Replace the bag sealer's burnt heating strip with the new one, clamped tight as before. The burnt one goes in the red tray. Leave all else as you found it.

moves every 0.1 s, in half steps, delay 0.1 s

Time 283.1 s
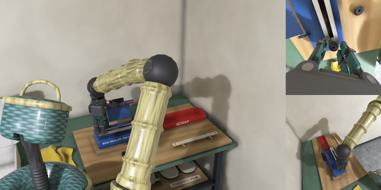C528 R443701558500600500479500402036e511591475

hold
R499500498500498500481
hold
hold
hold
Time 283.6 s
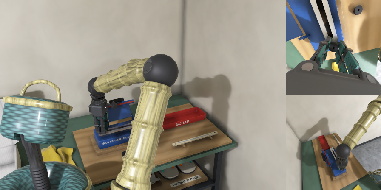C528 R444701558500600500479500402023e512591475

hold
R496500500500470500500
R496500500500424500500
R496498500500392500490
R496498502501384502500
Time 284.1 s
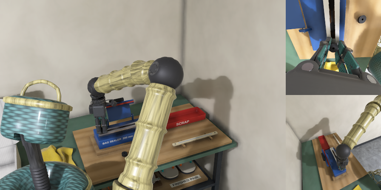C528 R444701558501600500526500404023e520598479

R496498502501384502500
R496498502499382503500
R496498502499384503500
R496498502501386502500
R496498502501388502500
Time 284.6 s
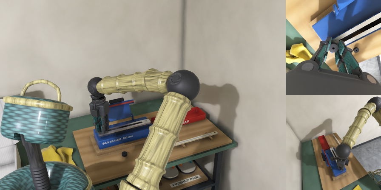C528 R444702558501600500597499478023e534613487

R496498502501390502500
R496498502501388502500
R496498502499388503500
R496498502499388503500
R496498502501388502500
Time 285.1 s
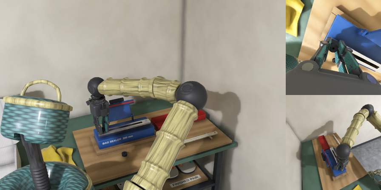C528 R444702558501600500569499572023e542627493

R496498502501388502500
R496498502501392502500
R496498502499392503500
R496498502499394503500e516552519
R496498502501394502500
